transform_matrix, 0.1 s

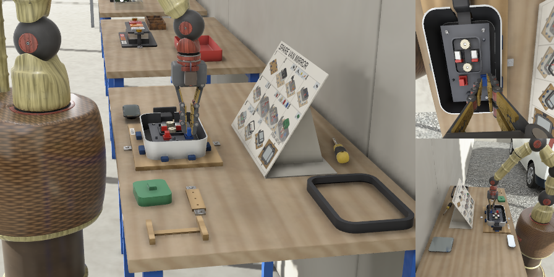R 348 -286 75, 0 1 -100, 92 -39 0, 11. Base. Camera -539 -1807 658, 50 80 -33, 85 -53 1
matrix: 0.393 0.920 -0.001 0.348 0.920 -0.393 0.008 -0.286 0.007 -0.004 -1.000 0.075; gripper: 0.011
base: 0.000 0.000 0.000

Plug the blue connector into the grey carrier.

matrix: 0.392 0.920 0.001 0.348 0.920 -0.392 0.008 -0.286 0.007 -0.002 -1.000 0.072; gripper: 0.000
